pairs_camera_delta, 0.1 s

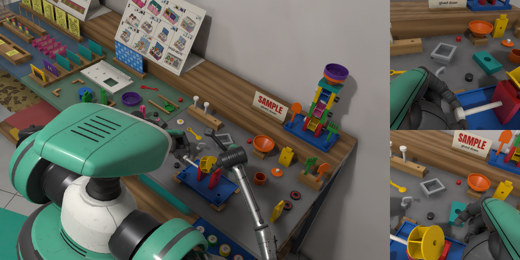R 83 110 1291, -40 48 78, 64 -47 61, 46, tips 15 5 124, 15 88 126, 6 44 74, -10 40 66, -21 39 59. L -37 95 1407, 41 88 26, -64 48 -61, 9, tips 16 -29 124, 16 -61 126, 6 -45 62, -10 -43 56, -22 -42 51. Base. Camera 1079, 10 -73 -67

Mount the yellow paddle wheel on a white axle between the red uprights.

R: position x=-9 y=+3 z=+13 rotation rx=+0.0 ry=+0.0 rz=+0.0 grip=+1 thumb thumb_x=+0 thumb_y=+0 thumb_z=+0 index index_x=+0 index_y=+0 index_z=-1 middle middle_x=+0 middle_y=+0 middle_z=+0 ring ring_x=+0 ring_y=+0 ring_z=+0 little little_x=+0 little_y=+0 little_z=+0 | L: position x=+0 y=+0 z=+0 grip=-9 thumb thumb_x=+1 thumb_y=-11 thumb_z=-3 index index_x=+1 index_y=+10 index_z=-3 middle middle_x=+0 middle_y=+0 middle_z=+1 ring ring_x=+0 ring_y=+1 ring_z=+0 little little_x=+0 little_y=+0 little_z=+0 | base forward=+0 left=+0 turn_left=+0.0
